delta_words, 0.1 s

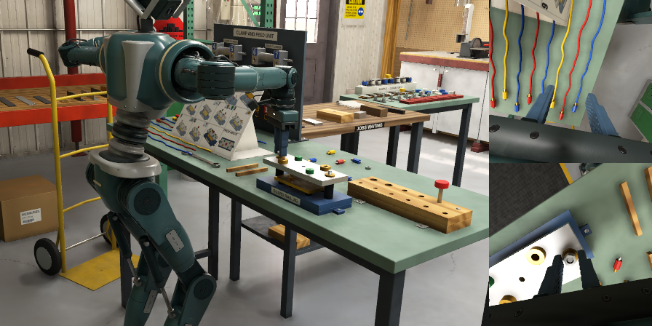R 115 396 1505, 1 100 0, -33 0 94, 24. L -370 325 2165, 0 100 0, -81 0 -59, 50. Base. Camera 506, 1 28 96, 100 -3 0

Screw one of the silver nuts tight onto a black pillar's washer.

R down 1 ccw 6 L right 0 B500500500
